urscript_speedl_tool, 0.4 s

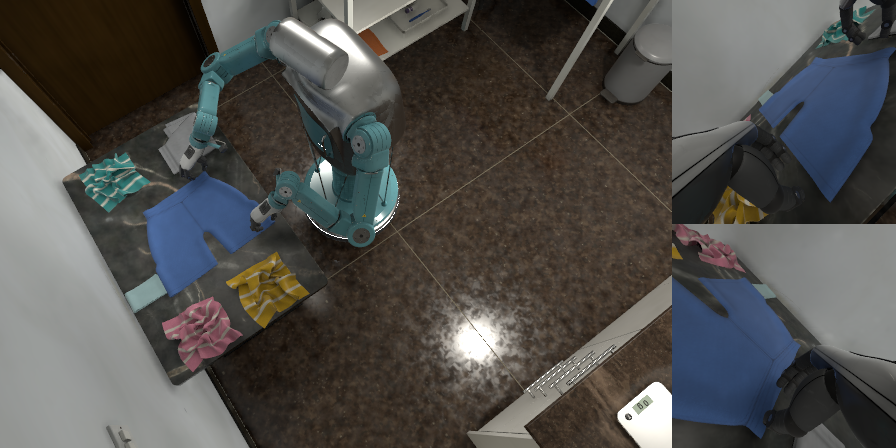R -541 1593 835, 0 100 0, -78 0 -63, 34, tips 15 22 125, 21 72 125, 4 71 125. L -284 1583 639, 0 100 0, 86 0 51, 35, tips 15 -22 124, 21 -72 125, 4 -72 125. Base. Camera 2409, -3 93 37, 100 3 0

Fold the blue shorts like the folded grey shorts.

speedl(in_tool([-0.012, -0.004, 0.033, 0.00, 0.00, 0.00]), a=5) # right
rq_move(164) # right
set_thumb([0.000, 0.000, 0.000]) # right
set_index([0.000, 0.000, 0.000]) # right
set_middle([0.000, 0.000, 0.000]) # right
speedl(in_tool([0.057, 0.010, 0.051, 0.00, 0.00, 0.00]), a=5) # left
rq_move(162) # left
set_thumb([0.000, 0.000, 0.000]) # left
set_index([0.000, 0.000, 0.000]) # left
set_middle([0.000, 0.000, 0.000]) # left
set_base([0.000, 0.000, 0.000])
